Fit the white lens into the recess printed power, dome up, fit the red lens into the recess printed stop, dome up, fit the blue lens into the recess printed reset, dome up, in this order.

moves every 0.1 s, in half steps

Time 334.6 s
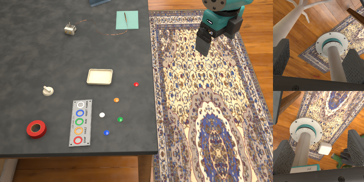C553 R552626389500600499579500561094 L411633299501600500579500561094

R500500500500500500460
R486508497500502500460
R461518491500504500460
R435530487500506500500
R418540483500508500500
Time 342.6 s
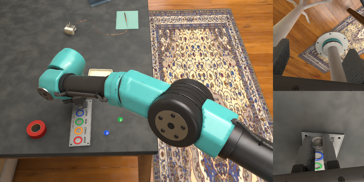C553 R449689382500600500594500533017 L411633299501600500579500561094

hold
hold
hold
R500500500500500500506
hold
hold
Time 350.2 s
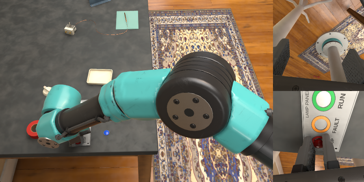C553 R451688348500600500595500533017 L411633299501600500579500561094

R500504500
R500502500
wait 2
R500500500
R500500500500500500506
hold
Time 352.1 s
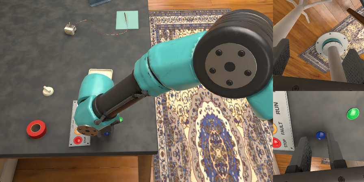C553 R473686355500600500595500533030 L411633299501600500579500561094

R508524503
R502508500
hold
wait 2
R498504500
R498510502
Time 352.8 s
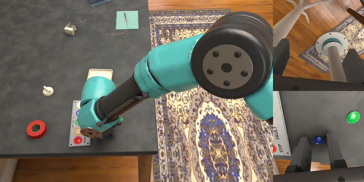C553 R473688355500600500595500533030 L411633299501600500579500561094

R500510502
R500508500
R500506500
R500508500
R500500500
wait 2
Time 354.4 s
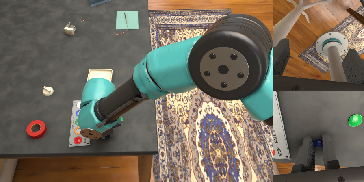C553 R473690355500600500595500533017 L411633299501600500579500561094

R500496500
R500490500
R500484500
R500482500
R500488500
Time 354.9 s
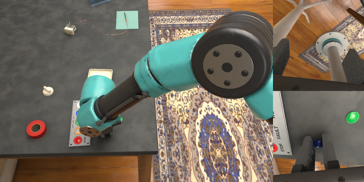C553 R473687355500600500595500532017 L411633299501600500579500561094

hold
hold
R489482509
R472464522
R447468543
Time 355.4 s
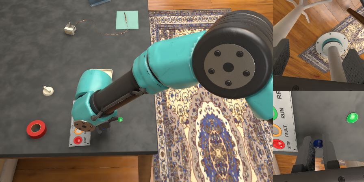C553 R470682357500600500595500532017 L411633299500600500579500561094

R428486556
R425500560
R429508558
R445522543
R466534525
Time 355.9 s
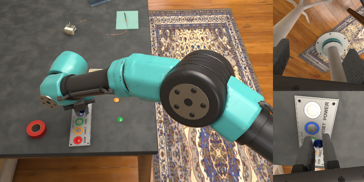C553 R452683372500600500595500532017 L411633299500600500579500561094

R483528513
R494512504
hold
R500500500
hold
R500504500
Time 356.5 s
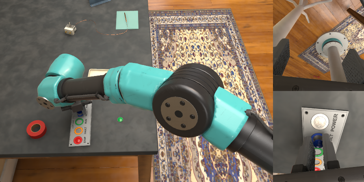C553 R450686373500600500595500533017 L411633299501600500579500561094

R500510500
R500512500
R500510500
R500506500
R500504500
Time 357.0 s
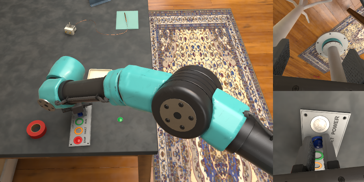C553 R450689373500600500595500533017 L411633299501600500579500561094

hold
hold
R500502500500500500510
R500502500500500500506
R500500500
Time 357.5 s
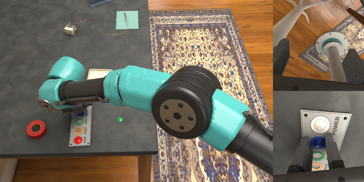C553 R450689373500600500595500533023 L411633299501600500579500561094

hold
hold
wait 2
R500476500
R500448500
R500424500
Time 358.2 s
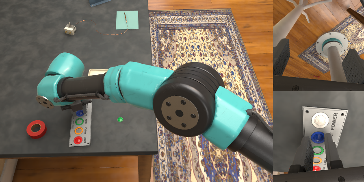C553 R450683373500600500595500533023 L411633299501600500579500561094

R500414498500500500537
R500418498
R500438500
R500466502
hold
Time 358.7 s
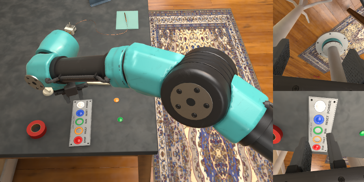C553 R449665373500600500595500532034 L411633299501600500579500561094

R500500500
hold
hold
hold
hold
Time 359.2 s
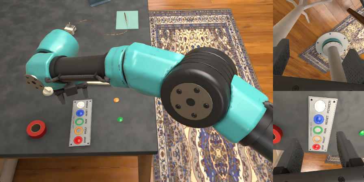C553 R450665373500600500595500533060 L411633299501600500579500561094

hold
hold
hold
hold
hold
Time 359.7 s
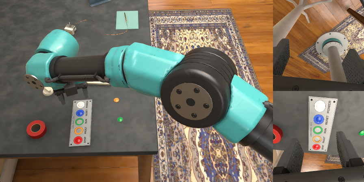C553 R449665373500600500595500533060 L411633299501600500579500561094

done
